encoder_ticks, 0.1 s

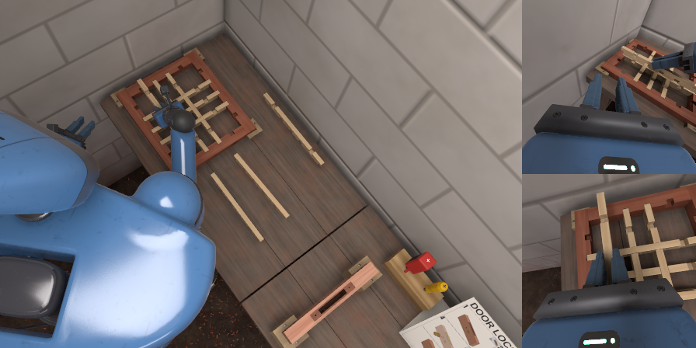R joints -12 4 108 24 -73 148, 550 -31 91, 50 50 -71, 71 -71 0, 15. L joints 5 -34 135 32 -37 147, 424 177 147, 90 -23 -36, -25 -97 0, 28. Torso joints 613. Base. Camera -147 -362 1482, 35 -3 -94, 14 -99 9
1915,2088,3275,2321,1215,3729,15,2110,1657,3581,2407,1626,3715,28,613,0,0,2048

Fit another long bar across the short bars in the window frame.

1916,2087,3277,2321,1214,3729,0,2109,1656,3582,2405,1628,3716,28,613,0,0,2048
